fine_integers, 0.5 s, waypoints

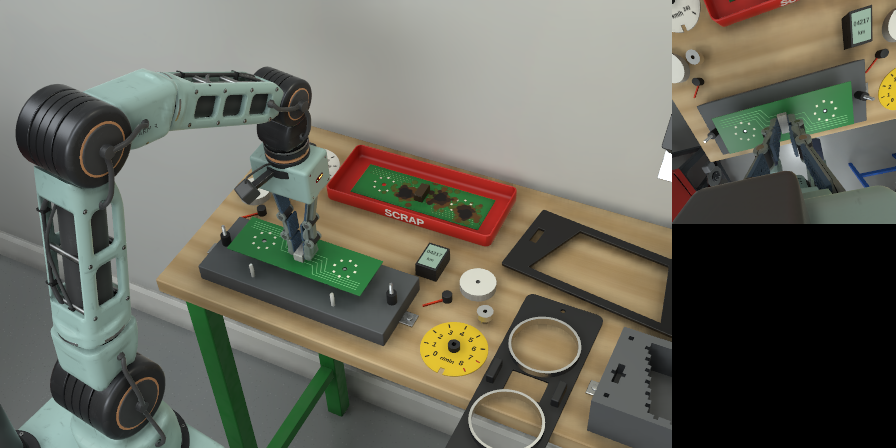R 415 0 63, -1 0 -100, 12 -99 0, 15. Base. Camera -358 -755 1163, 53 47 -70, 59 -80 -9
41521,-48,6344,-31341,-1948,104,1475,0,0,0

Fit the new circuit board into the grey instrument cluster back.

41503,-50,2791,-31340,-1948,96,696,-1,-4,-1
